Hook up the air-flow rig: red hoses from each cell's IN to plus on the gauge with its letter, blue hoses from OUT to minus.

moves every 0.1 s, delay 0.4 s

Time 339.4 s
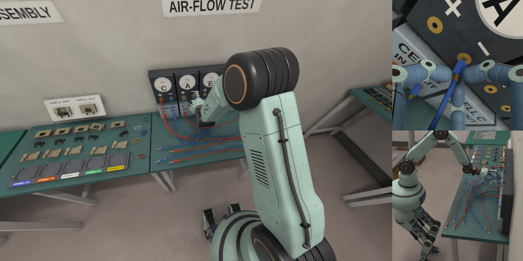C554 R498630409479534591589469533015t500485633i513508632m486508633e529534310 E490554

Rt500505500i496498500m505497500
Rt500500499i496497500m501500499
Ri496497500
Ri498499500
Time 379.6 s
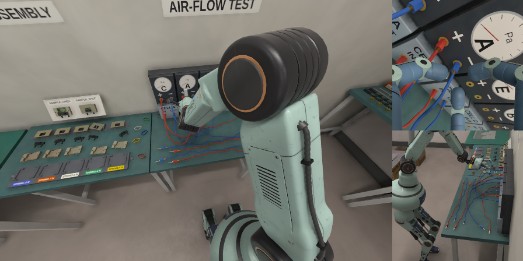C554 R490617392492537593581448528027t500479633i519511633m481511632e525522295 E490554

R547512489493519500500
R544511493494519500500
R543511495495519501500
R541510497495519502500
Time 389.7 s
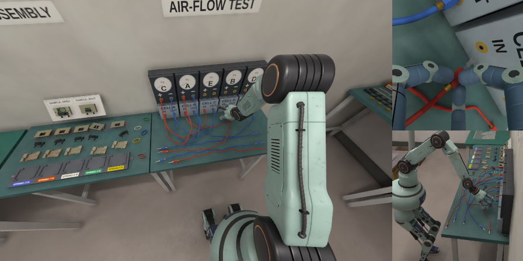C554 R551659408490574567579465550009t500486632i508505631m488509633e553540319 E490554

R498502510502497501500
R498500509502498501500
R498500507
R499500506
R499500505
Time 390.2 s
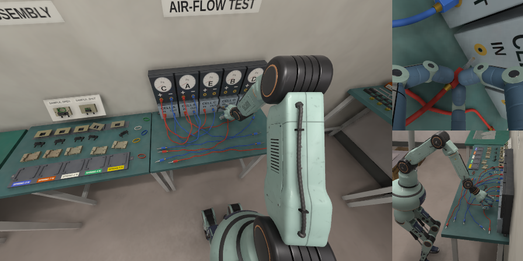C554 R551660410489573568579465551009t500486632i508505631m488509633e553542320 E490554

R499500505501499500500
R499500504507499503500
R500500504512499506500
R500500503515500507500
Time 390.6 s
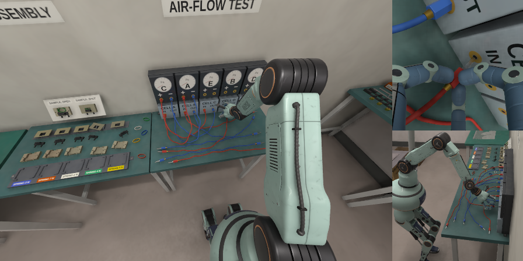C554 R550660414487571569578465552010t500486632i508505632m488509633e554543321 E490554

R500500502517500505500t500505497i496497496m507493494
R500499503518501503500t500503498i498499497m504495496
R500500503517502502500t500504498m505495496
R499500503511501501500m506495495
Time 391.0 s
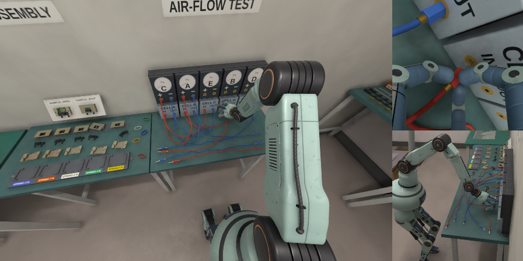C554 R550660415483565574579464549010t500486632i508505632m488509633e555546323 E490554

R499500504t500505497i499499499m507494495
R499500506t500506496m508494494
R499500507t500507496i497498498m509493494
R499499508i497498498m509493493
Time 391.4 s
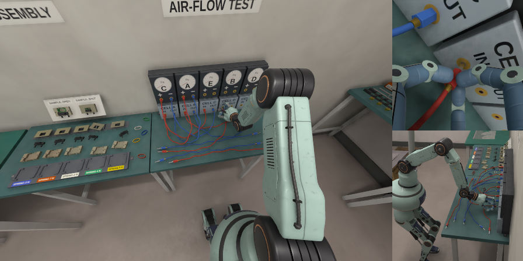C554 R550659417481544588582457539008t500485633i506504629m487508632e556553327 E490554

R499499507t500508495i496498497m510492492
hold
hold
hold
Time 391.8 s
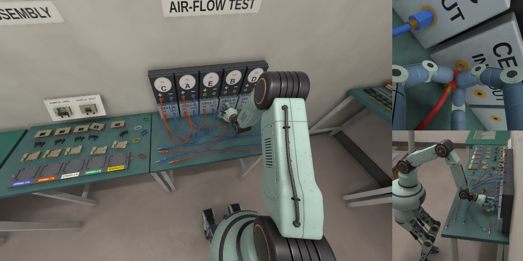C554 R549659418481541589582456537008t500486632i505503629m487509632e556554328 E490554

R500500501
hold
hold
R500500501
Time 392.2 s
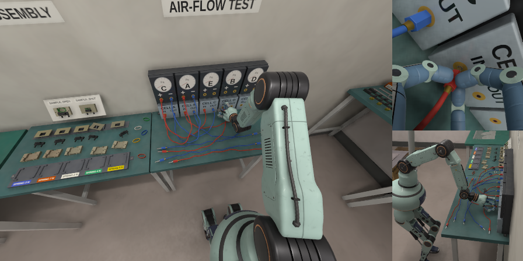C554 R549659419481541589582456537008t500486632i505503628m487508632e556555328 E490554

R500500500
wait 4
R500500502t500504498i499499499m506496497
R499500503t500499500i499500500m501500500
R500501502502501500500t500498500i502501500m498501500
R500502501504501500500t500496500i504502500m496502500
R501503497504501499500t500495500i505503500m495502500
